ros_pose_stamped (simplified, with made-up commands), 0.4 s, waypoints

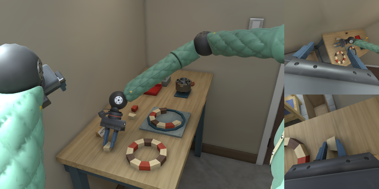R 807 -58 848, -5 57 -82, 100 8 0, 29. L 711 257 1270, 57 -49 -66, -39 -87 31, 110. Base. Camera 227 547 1539, 47 -75 -47, -86 -51 -5
right_pose: {position: {x: 0.8067, y: -0.0576, z: 0.8478}, orientation: {x: -0.649, y: -0.700, z: -0.202, w: 0.221}}
right_gripper: {position: 0.0294}
left_pose: {position: {x: 0.7113, y: 0.2570, z: 1.2701}, orientation: {x: 0.902, y: -0.129, z: 0.347, w: 0.222}}
left_gripper: {position: 0.1100}
base: {forward: 0.0000, left: 0.0000, turn_left: 0.000}

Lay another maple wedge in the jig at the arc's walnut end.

right_pose: {position: {x: 0.8068, y: -0.0575, z: 0.8531}, orientation: {x: -0.648, y: -0.701, z: -0.202, w: 0.220}}
right_gripper: {position: 0.0002}
left_pose: {position: {x: 0.7109, y: 0.2571, z: 1.2703}, orientation: {x: 0.902, y: -0.129, z: 0.347, w: 0.221}}
